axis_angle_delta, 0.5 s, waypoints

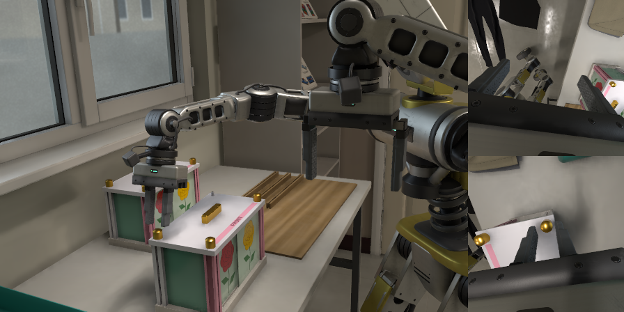R 633 -79 225, 16 20 -97, 78 -62 0, 29. L 380 300 414, 0 0 -100, 71 -71 0, 110. Base. Camera 686 859 626, -23 -93 -28, -97 25 -4

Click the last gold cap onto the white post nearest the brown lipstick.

right position: -2.0 -3.0 5.1; rotation: -0.32 0.46 -0.83 1.8; gripper: 3.7
left position: 0.0 0.0 0.0
